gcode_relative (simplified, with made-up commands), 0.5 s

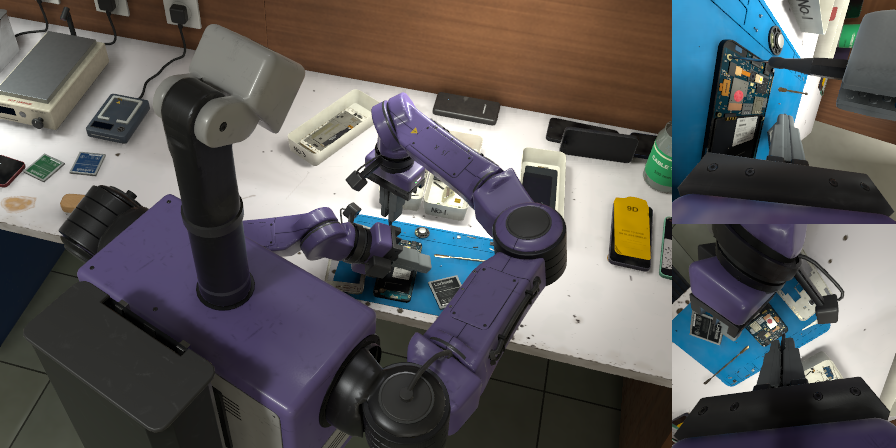R 508 44 95, 0 0 -100, 6 100 0, 7. L 481 -43 33, 57 -67 -47, 24 -41 88, 0. Base. Camera -346 -445 1165, 54 39 -75, 58 -81 0

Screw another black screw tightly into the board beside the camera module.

T1 G91 G1 X-0.7 Y-0.6 Z-3.6 A-0.1 B-0.1 C-42.3 S0.0
T2 G91 G1 X0.0 Y0.0 Z0.0 A0.0 B0.0 C0.0 S0.3
